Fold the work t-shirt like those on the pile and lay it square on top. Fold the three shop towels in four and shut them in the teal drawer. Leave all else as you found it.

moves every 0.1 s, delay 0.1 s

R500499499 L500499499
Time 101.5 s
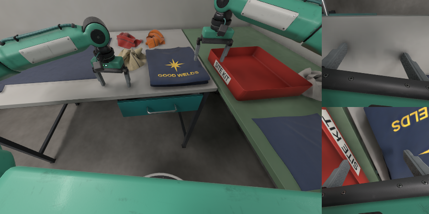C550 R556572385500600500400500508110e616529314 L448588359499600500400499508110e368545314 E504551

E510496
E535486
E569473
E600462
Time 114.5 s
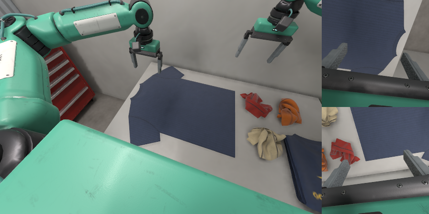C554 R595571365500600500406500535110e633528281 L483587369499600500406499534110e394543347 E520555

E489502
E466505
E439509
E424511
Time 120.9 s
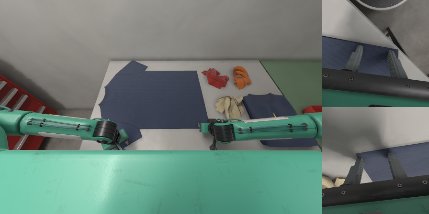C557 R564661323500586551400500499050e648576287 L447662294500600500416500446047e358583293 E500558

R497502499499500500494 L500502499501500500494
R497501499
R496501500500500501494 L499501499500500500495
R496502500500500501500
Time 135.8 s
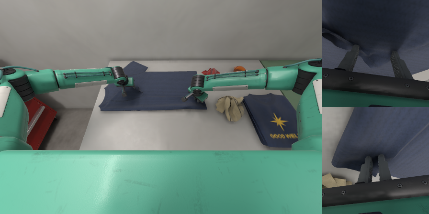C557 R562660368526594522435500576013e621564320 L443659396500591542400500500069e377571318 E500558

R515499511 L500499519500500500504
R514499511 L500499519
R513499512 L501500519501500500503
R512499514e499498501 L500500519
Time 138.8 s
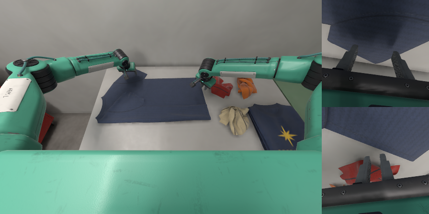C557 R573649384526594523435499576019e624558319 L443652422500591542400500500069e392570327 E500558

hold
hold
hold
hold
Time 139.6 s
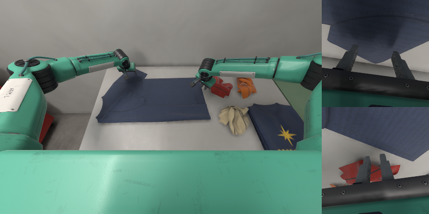C557 R573650385526594523435499576019e624558319 L443652423500591542400500500069e393571328 E500558

R496499507498492501500 L502499507502503500500
R495500509498490501500 L503499509503504499496
R494500511497489501500 L503499510503504499500
R493500512497488502505 L502499510503504500497
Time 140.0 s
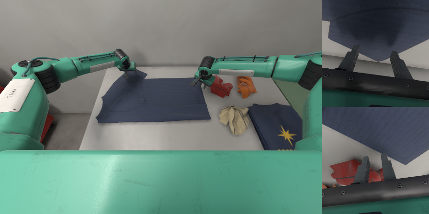C557 R571650389522595523426501567024e622558320 L444652426503589545400501505063e394572328 E500558

R494500513498488502500 L502499511503505500500
R496500513498488502503 L502500510503505500497
R495500513497488502500 L502500509503505500500
R495501514497488501500 L502500509503505500497
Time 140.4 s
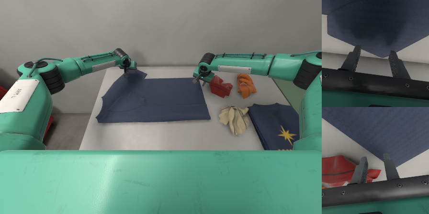C557 R569650395515596522415501553032e620559321 L445653431506588548401500512057e397573329 E500558

R495501515498488501500e488503508 L502500509503505499500
R496501515498488502505e488503508 L502501509503504499497
R496501515497488502500 L502501509503504500500
R497501514497488501503 L503500508503505500497
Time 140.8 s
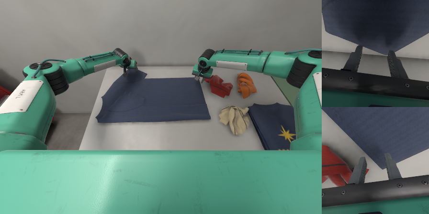C557 R567651401509598520407501537037e617560324 L446653436510586551402501519051e399575329 E500558

R497502515498488501500 L503501507503505499500
R497502515498489502500 L502501507503504499500
R498504516497489501500 L501502508504504500500
R498508517497488500503 L502503507504504500496
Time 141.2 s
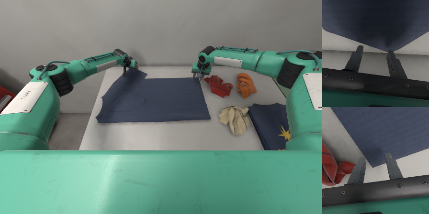C557 R566652408503599517402500520040e612563326 L447654440515583553403500526048e402578330 E500558

R498511517497488500500 L504505506503504499500
R499513516497489500500 L503506506503504499500
R500511514497492500500 L502505504502503499500
R499508510498494500500 L502503502502502499500
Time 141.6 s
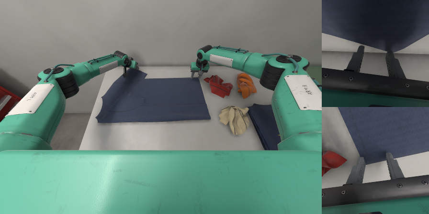C557 R565658416501599512400500503043e603569330 L448657443519581556405500532044e405581330 E500558

R499504504 L502501500
hold
hold
R501498499
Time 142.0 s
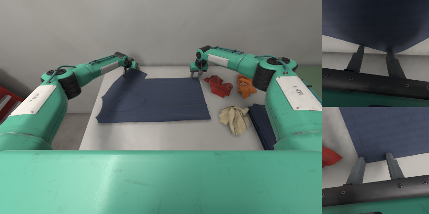C557 R565660418500599510400500499043e598572331 L449658444520580557406501533044e407583330 E500558

hold
hold
R499498499
hold
hold
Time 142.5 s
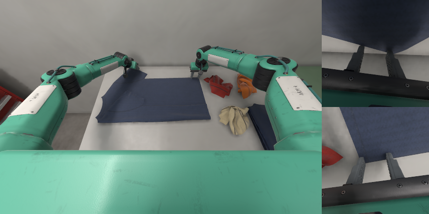C557 R565660418500599511400500499043e598572331 L449658444520580557406500533044e406583330 E500558

L499498498
hold
L500498498
R500500498 L501500497
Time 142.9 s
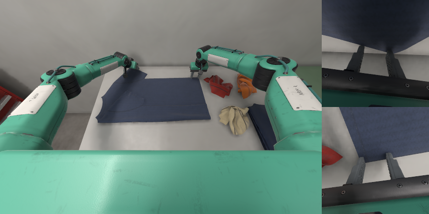C557 R565659418500599511400500500043e598571331 L449658444520580557406500533044e406583330 E500558

R500502498 L500503497
R500504498 L500505497
R499505499 L500505497500500500497
R499504499 L500506497
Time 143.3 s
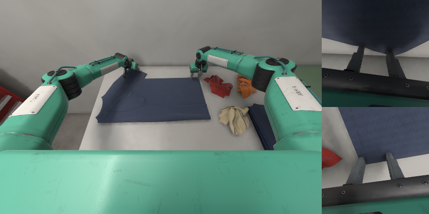C557 R565661418500599510400500500043e598572331 L449659444520580557406500533042e407584330 E500558

R500503499
L500505497
R500503499
L500504497
L500504497499500500503
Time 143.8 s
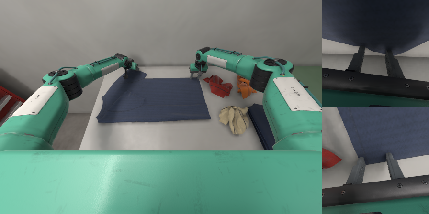C557 R565661419500599511400501499043e597573332 L449659444520579558406500533042e407584330 E500558

hold
R500503499
hold
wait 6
R499503499500500501495 L500504497499500500493
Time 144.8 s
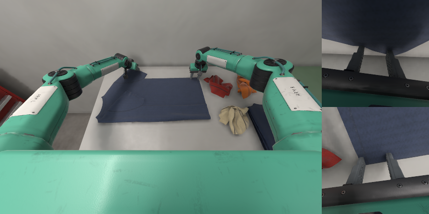C557 R565661419501599511400501499043e597573332 L449659444520579558406500533044e407584330 E500558

R498502499
R497502499500500500495 L500504498499500500495
R496502499
R497502499500500500494 L500504497499500500495
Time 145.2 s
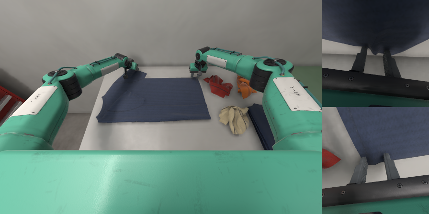C557 R564661419500599510400500499033e596573332 L448659444520579557406500533033e407584330 E500558

R497502499
R497502498500500501495 L500503498499500500495
R496502498
R497502499500500500495 L501503497499500500494
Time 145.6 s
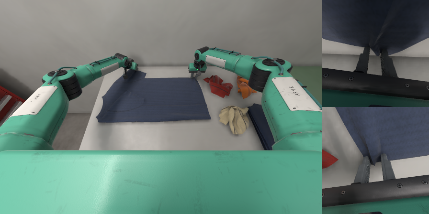C557 R563661419500599510400500499023e596573332 L448659444520579557406500533023e407584330 E500558

R497502499
R497502499500500500494 L500504498499500500495
R496502498
R496502498500500500494 L500503498500500500494
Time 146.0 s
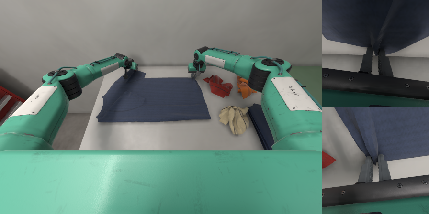C557 R562661419500599510400500499012e595573332 L449659444520580557406500533012e407584330 E500558

R495502499500500500494 L500503498500500500494
R496503499 L500504498
hold
R499502498
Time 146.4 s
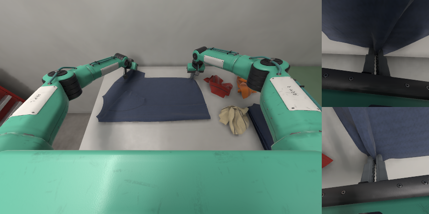C557 R560661419500599511400501499005e594573333 L449659444520579557406500533005e407584330 E500558

hold
hold
R500502499
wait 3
R500501498 L500500497
R500499498 L500496495
R500497497 L500491494
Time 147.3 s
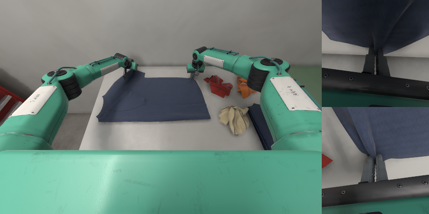C557 R560661419500599510400500499005e594573332 L449659443520580557406500533004e406584330 E500558

R500495496 L500486493
R500492495 L500482491
R501491495 L500481490
R501490495502500500500 L501479488
